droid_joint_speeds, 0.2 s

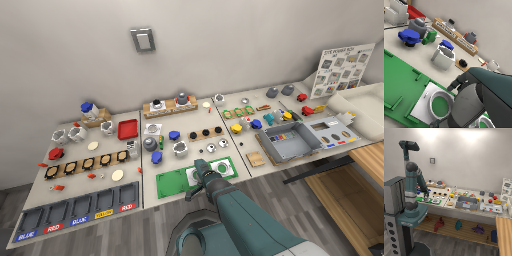R joints -92 3 144 -4 11, 22 398 29, -11 1 -99, 11 99 0, 48, tips 15 3 124, 15 90 126, 6 44 74. Torso joints 492. Base. Head 76 55. Camera -43 243 633, 14 56 -82, 97 -24 0

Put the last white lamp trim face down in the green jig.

[0.00, -0.02, -0.01, 0.02, 0.00, 0.50, 0.000, 0.000, 0.000, 0.000, 0.000, 0.000, 0.000, 0.000, 0.000, 0.000, 0.000, 0.000, 0.00, 0.00, 0.00]
